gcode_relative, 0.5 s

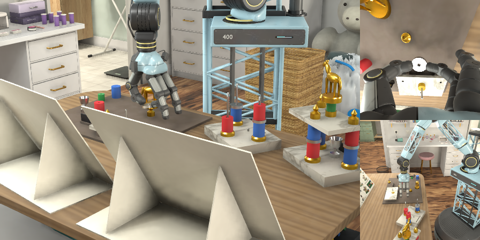R 583 -292 68, 0 0 -100, 55 84 0, 29, tips 0 -29 159, 30 95 176, 0 24 159, -30 96 176. Camera 2351 1 659, -94 -10 -34, -10 99 -2

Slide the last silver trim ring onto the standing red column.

G91 G1 X41.0 Y73.3 Z63.5 A-1.0 B1.3 C16.7 S14.1
